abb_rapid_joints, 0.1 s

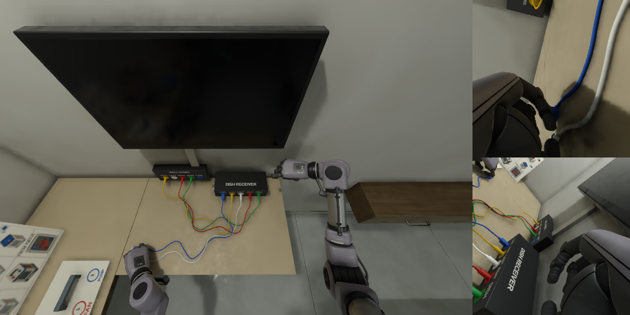R joints 24 15 101 66 -92 -68, 558 -188 197, 31 27 -91, 8 95 30, 10, tips 16 29 108, 22 64 109, 5 43 74, -11 40 66, -27 38 60. L joints -36 9 103 -64 -45 48, 270 429 10, 1 67 -74, -96 -20 -19, 2, tips 16 -34 107, 22 -58 108, 5 -44 73, -11 -40 65, -27 -38 59. Torso joints 466. Base. Head 0 55. Camera 232 0 809, 57 0 -82, 0 -100 0
T_ROB_R: MoveAbsJ [24.0,14.8,100.7,66.5,-91.7,-68.0], vmax, fine, tool0;
T_ROB_R: g_MoveTo 10.1;
T_ROB_R: Set_thumb [15.7,28.6,107.8];
T_ROB_R: Set_index [22.5,64.2,109.3];
T_ROB_R: Set_middle [5.0,43.2,74.3];
T_ROB_R: Set_ring [-11.3,39.7,65.9];
T_ROB_R: Set_little [-27.1,37.8,59.9];
T_ROB_L: MoveAbsJ [-35.8,8.9,103.2,-64.2,-45.5,47.8], vmax, fine, tool0;
T_ROB_L: g_MoveTo 1.8;
T_ROB_L: Set_thumb [15.9,-33.8,107.2];
T_ROB_L: Set_index [21.9,-57.8,108.3];
T_ROB_L: Set_middle [5.0,-43.5,73.5];
T_ROB_L: Set_ring [-11.3,-40.1,65.2];
T_ROB_L: Set_little [-27.1,-37.7,58.5];
Set_torso [466.4];
Set_base [0.0,0.0,0.0];
Set_head [-0.1,54.9];

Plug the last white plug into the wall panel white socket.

T_ROB_R: g_MoveTo 10.7;
T_ROB_R: Set_thumb [15.7,28.4,107.9];
T_ROB_R: Set_index [22.4,64.0,109.4];
T_ROB_R: Set_middle [5.0,43.3,74.0];
T_ROB_R: Set_ring [-11.5,40.1,65.6];
T_ROB_R: Set_little [-27.0,37.7,59.1];
T_ROB_L: MoveAbsJ [-35.4,8.9,101.5,-65.2,-44.8,49.6], vmax, fine, tool0;
T_ROB_L: g_MoveTo 4.4;
T_ROB_L: Set_thumb [15.5,-31.8,108.5];
T_ROB_L: Set_index [21.8,-60.4,109.6];
T_ROB_L: Set_middle [5.0,-43.5,74.8];
T_ROB_L: Set_ring [-11.3,-40.1,66.6];
T_ROB_L: Set_little [-27.1,-37.7,59.5];
Set_base [0.1,0.0,0.0];
